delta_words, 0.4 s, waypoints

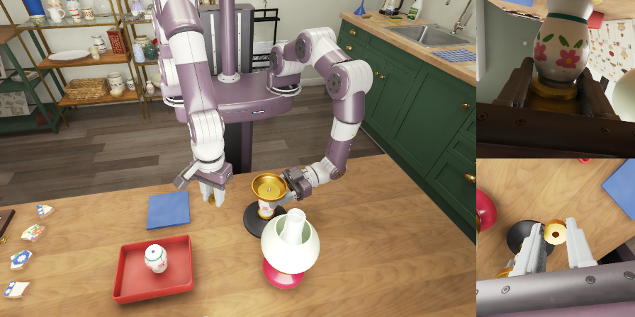R -67 522 428, 0 100 0, -88 0 47, 28. L 89 600 500, -92 21 -33, 34 0 -94, 55. Base. Camera 1525, 0 67 74, 100 0 0

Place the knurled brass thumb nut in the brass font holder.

R right 88 up 4 away 40 ccw 29 close 9 L right 0 tipaway 0 close 4 B500500500
